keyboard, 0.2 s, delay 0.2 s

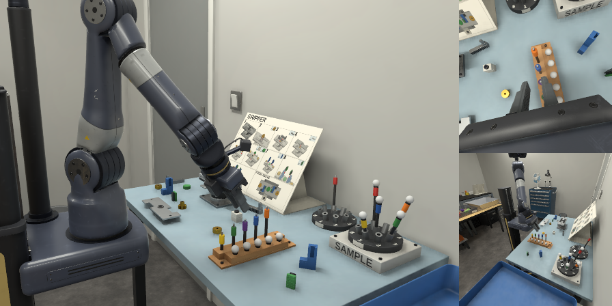R 34 354 901, 45 84 32, 59 -1 -81, 24. Base. Camera 480, 0 24 97, 100 -2 0

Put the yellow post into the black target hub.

> a10 f19 s8 e1
